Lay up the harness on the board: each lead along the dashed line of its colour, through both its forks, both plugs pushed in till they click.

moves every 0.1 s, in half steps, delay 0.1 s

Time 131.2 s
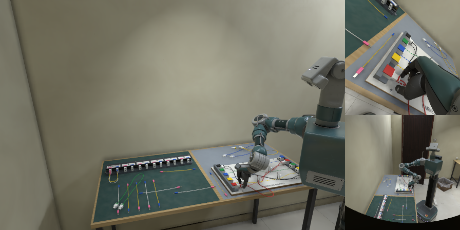C517 R590675501499600500477500597013t515528625i515567625m506544572r490541563l479539559e631606548

R503476500500502500500i500498501m500500502r500500502
R502452509496504496500e513466512
R504432520489508491500m500499501r500499501e535448525
R510418545480516486500e572432535
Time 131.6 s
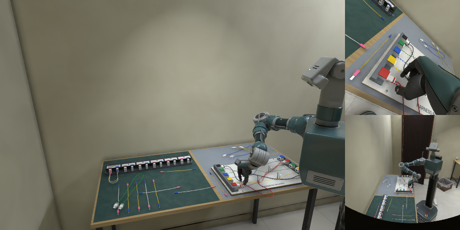C517 R591668503501600498479502598014t515527625i515567626m506544574r490541565l479539559e632603549

R517420565473524484500e604434539
R525434585471528488500e627446532
R528452598476528494500e632464519
R533474610485528498500e628476509
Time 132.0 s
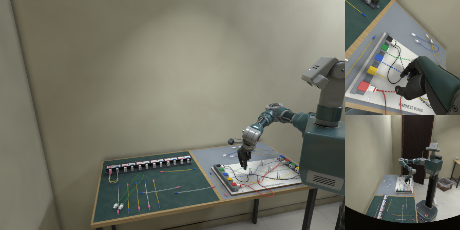C517 R595654517508597479496521598013t515527625i515567626m506543574r490540566l479539559e650591556

R534490617491530502500
R537502620497530503500
R538502621501528504500
R538504621504528502500
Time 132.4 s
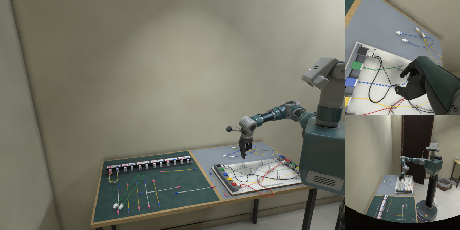C517 R603652541502596472515527595013t515527625i515567626m506543574r490540566l479539559e674587556

R537502623508528501500
R535502621511526498500e533494492
R537502620512526495500e522494494
R537502620513528494500e509496498
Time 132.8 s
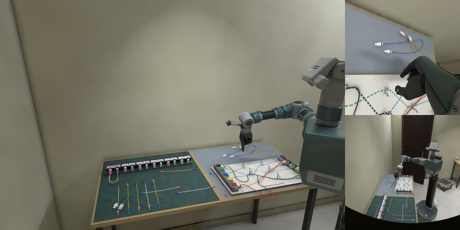C517 R610652566497597477533523592013t515527625i515567626m506543574r490540566l479539559e685587554

R537502620513528494500
R534500620513528491500
R534502620512530489500
R531506617512530489500
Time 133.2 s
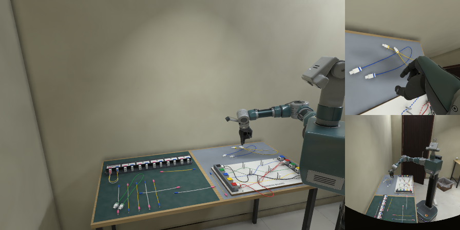C517 R618653591499599484551514585013t515527625i515567626m506543574r490540566l479539559e685587554

R532510611511530488500
R528520601508528488500e436506512
R524532591506526489500
R518542578505524490500
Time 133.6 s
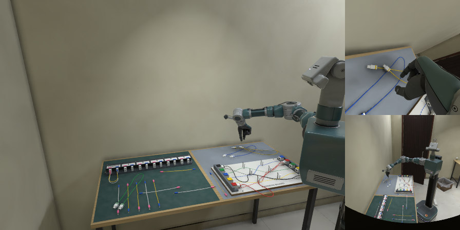C517 R624656612503599489567506574013t515527625i515567626m506543574r490540566l479539559e676588556

R516550563503520492500
R510544542502514493500
R506530524502508496500
R501514507501504499500
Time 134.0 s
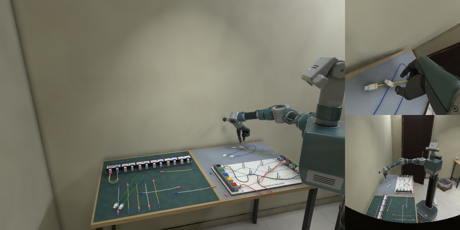C517 R628665626508599489577501564013t515527625i515567626m506543574r490540566l479539559e662593556

hold
hold
hold
R500502494504498502500
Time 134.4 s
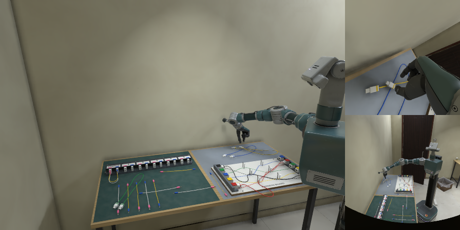C517 R628667627508599489578500562013t515527625i515567626m506543574r490540566l479539559e659595556

R505508490507496505500
R511516485511492509500
R512524481515490514500
R508536482512492511500
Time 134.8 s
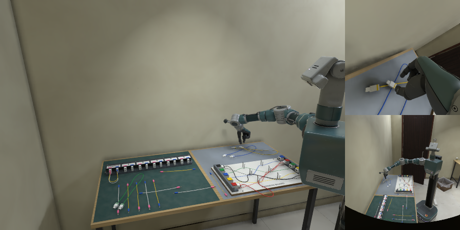C517 R629669626505600493576500565013t515527625i515567626m506543574r490540566l479539559e664594556

R505544488508494506500
R499542493
R499534496501500501500
R500520497
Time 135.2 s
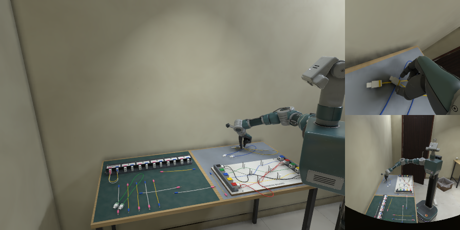C517 R629678624500600500573500568013t515527625i515567626m506543574r490540566l479539559e670597556

R502512496
hold
R503502497
Rt500503500i501495500
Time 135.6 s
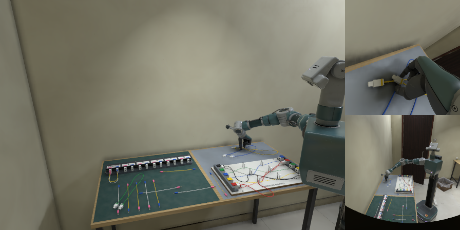C517 R629680624500600500574500568013t515528625i515567626m506543574r490540566l479539559e669598556

Rt500505500i501493500
R503504497t500506500i500493500
R503504497t500507500i500493500
Rt501503499i501493499
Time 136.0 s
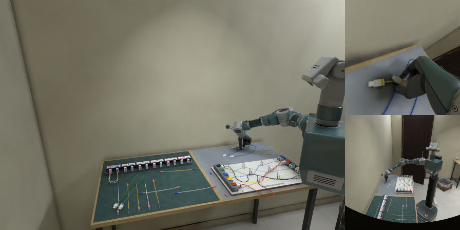C517 R629680624499600500573501568008t514529625i515560626m506543574r490540566l479539559e669598556

Ri501493499
Rt501508498i501494498
Rt502516496i502489496m500500498r500500498l500501498
Rt502523494i503483493m500500497r500500497l501500497
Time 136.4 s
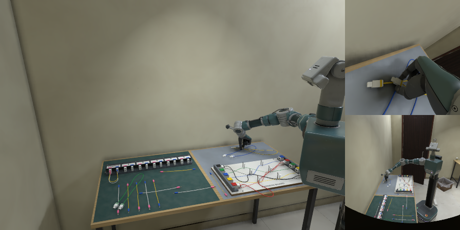C517 R629680624499600500573501568006t515528625i516555626m506543574r490540566l479539559e669598556

Rt502524492i503482492m500500497l501500497
Rm500500497r500500497l501500497
Rm500500497r500500497
Rm500500497l500500498
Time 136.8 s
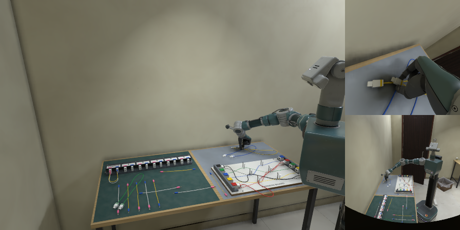C517 R629680624499600500573501568004t514530625i516554625m506543570r491540562l479539556e669598556

Rm500500497r499500497l500500498
hold
Rm500500497r500501497l500501498
hold
hold
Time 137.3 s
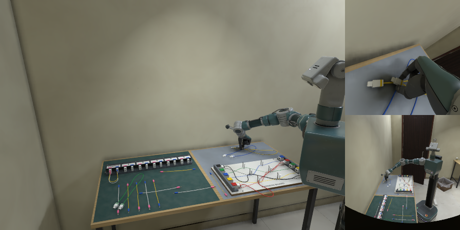C517 R629680624499600500573501568004t514530625i516554625m506544567r490540559l479539553e669598556

R507492499m500501498r499501499l500501499
R507476499e504484502
R504446499
R499416496501498499500r500502499l500501500
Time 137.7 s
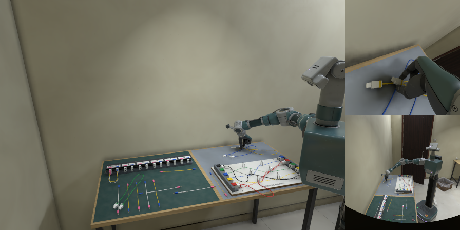C517 R630679625500600500574500568004t514531624i516555625m506545563r490541557l478541551e670597556

R493394495503496500500
R492382497506494500500
R487372501507492502500
R484364500510488502500
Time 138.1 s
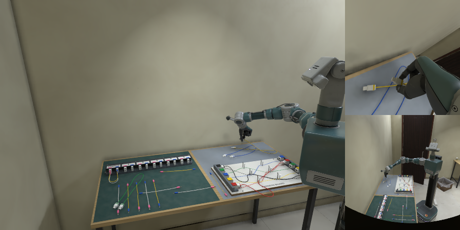C517 R629659625500600502572499569004t513531624i516555625m506545563r490543556l478542551e675590556

R482358500511486504500
R482356500514486504500e513460497
R480356502514486504500
R480356502515486505500
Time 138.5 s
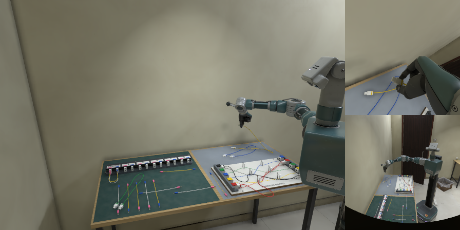C517 R626635626498600508567495575004t513531624i516555625m506545563r490543556l478542551e680583555

R480356502514486506500
R480356502514486506500
R479356497515486505500e486462499
R478356496514486504500e483458496
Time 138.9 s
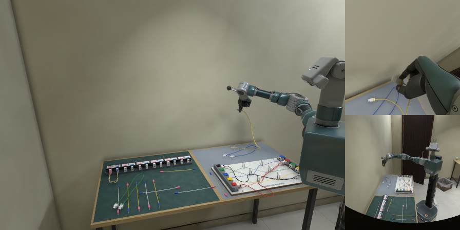C517 R621602627492598519558489581004t513531624i516555625m506545563r490543556l478542551e680577554

R476356491514486504500e472454498
R474358489513486502500e465454496
R475362487513488502500e466450492
R477368486513488502500
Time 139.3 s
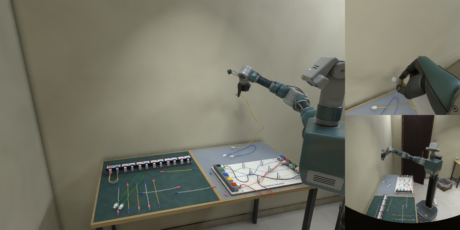C517 R616573627488596527551483585004t513531624i516555625m506545563r490543556l478542551e675567554

R482378486513490502500
R487390488514492501500
R492404488515492502500
R498414489515494502500
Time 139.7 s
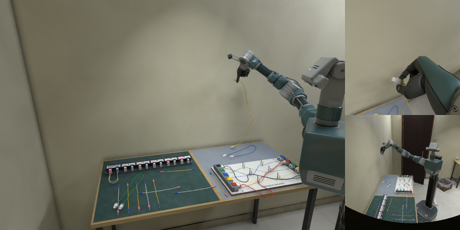C517 R612551625485593533545477586004t513531624i516555625m506545563r490543556l478542551e668557552

R501420489515494502500e492468488
R502422490514494501500
R501422489514494501500
R501424489515494502500
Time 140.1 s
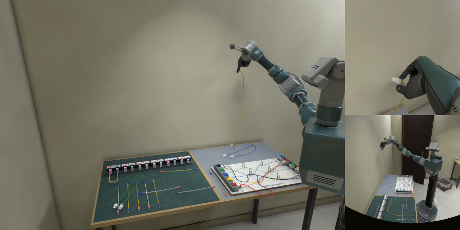C517 R612531624482589542541468585004t513531624i516555625m506545563r490543556l478542551e666551549

R501426489515494502500
R502430490514496501500
R501446492511496501500
R499464493
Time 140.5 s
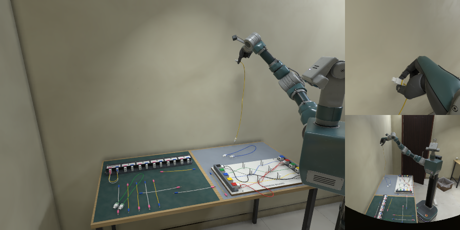C517 R612516623479584549538460584004t513531624i516555625m506545563r490543556l478542551e663545547

R502484496
R502494496501500501500
hold
hold
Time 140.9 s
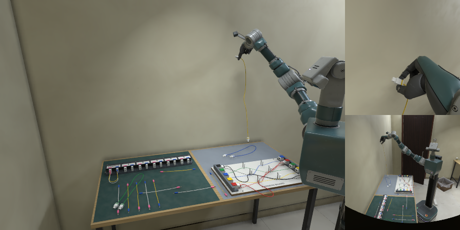C517 R612512622478583552537458583004t513531624i516555625m506545563r490543556l478542551e662543546

hold
hold
hold
hold
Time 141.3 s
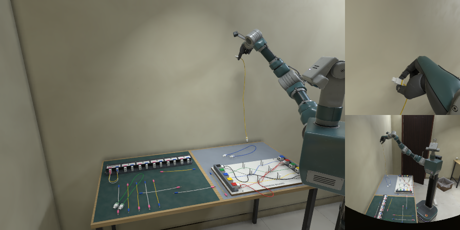C517 R611512622478583552537458583004t513531624i516555625m506545563r490543556l478542551e662543546

hold
hold
hold
hold
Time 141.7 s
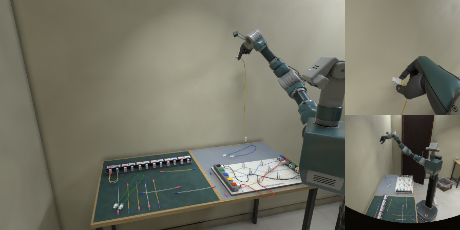C517 R611512622478583552537458583004t513531624i516555625m506545563r490543556l478542551e662543546

hold
hold
R502498493
hold
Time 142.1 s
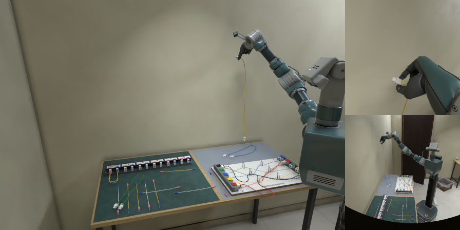C517 R611512622478583552537458583004t513531624i516555625m506545563r490543556l478542551e662543546

hold
hold
hold
hold
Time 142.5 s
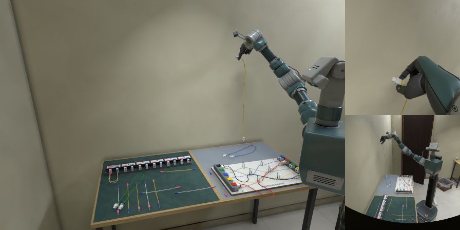C517 R612512622478583552537458583004t513531624i516555625m506545563r490543556l478542551e662543546

hold
hold
hold
hold
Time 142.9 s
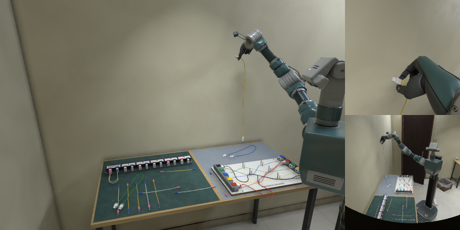C517 R612512622478583552537458583004t513531624i516555625m506545563r490543556l478542551e662543546

hold
hold
hold
hold
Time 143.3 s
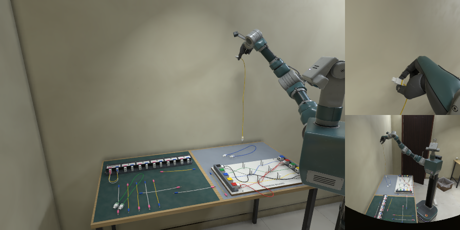C517 R612512622478583552537458583004t513531624i516555625m506545563r490543556l478542551e662543546

hold
hold
hold
hold
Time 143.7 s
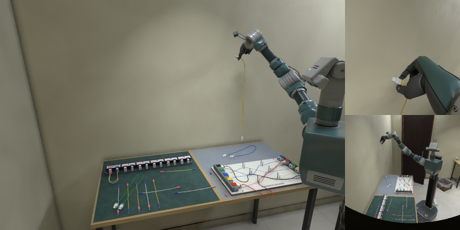C517 R612512622478583552537458583004t513531624i516555625m506545563r490543556l478542551e662543546

Rt504522493
hold
hold
hold
